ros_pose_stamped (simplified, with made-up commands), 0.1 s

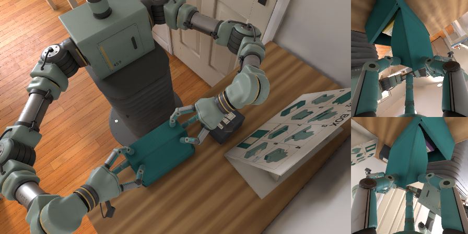R 506 -191 181, -27 77 -58, -95 -31 3, 46, tips 0 -34 145, 25 15 144, -25 15 144. L 509 -19 182, -28 -75 -59, 94 -33 -3, 46, tips 0 34 145, 26 -15 144, -25 -15 145. Base. Camera 731 -140 804, -39 19 -90, 58 81 -7
right_pose: {position: {x: 0.5065, y: -0.1914, z: 0.1814}, orientation: {x: -0.714, y: 0.528, z: 0.380, w: 0.258}}
right_gripper: {position: 0.0456}
right_thumb: {thumb_x: 0.0000, thumb_y: -0.0337, thumb_z: 0.1452}
right_index: {index_x: 0.0254, index_y: 0.0146, index_z: 0.1441}
right_middle: {middle_x: -0.0255, middle_y: 0.0147, middle_z: 0.1444}
left_pose: {position: {x: 0.5091, y: -0.0192, z: 0.1821}, orientation: {x: 0.723, y: 0.523, z: -0.376, w: 0.250}}
left_gripper: {position: 0.0463}
left_thumb: {thumb_x: 0.0000, thumb_y: 0.0339, thumb_z: 0.1450}
left_index: {index_x: 0.0262, index_y: -0.0148, index_z: 0.1444}
left_middle: {middle_x: -0.0255, middle_y: -0.0148, middle_z: 0.1445}
base: {forward: 0.0000, left: 0.0000, turn_left: 0.000}

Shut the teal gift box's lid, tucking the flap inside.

right_pose: {position: {x: 0.4952, y: -0.1854, z: 0.1726}, orientation: {x: -0.736, y: 0.485, z: 0.380, w: 0.282}}
right_gripper: {position: 0.0759}
right_thumb: {thumb_x: 0.0000, thumb_y: -0.0426, thumb_z: 0.1466}
right_index: {index_x: 0.0420, index_y: 0.0242, index_z: 0.1474}
right_middle: {middle_x: -0.0416, middle_y: 0.0247, middle_z: 0.1477}
left_pose: {position: {x: 0.5002, y: -0.0249, z: 0.1750}, orientation: {x: 0.735, y: 0.482, z: -0.387, w: 0.278}}
left_gripper: {position: 0.0740}
left_thumb: {thumb_x: 0.0000, thumb_y: 0.0418, thumb_z: 0.1466}
left_index: {index_x: 0.0413, index_y: -0.0239, index_z: 0.1476}
left_middle: {middle_x: -0.0391, middle_y: -0.0225, middle_z: 0.1472}
base: {forward: 0.0001, left: 0.0000, turn_left: 0.000}
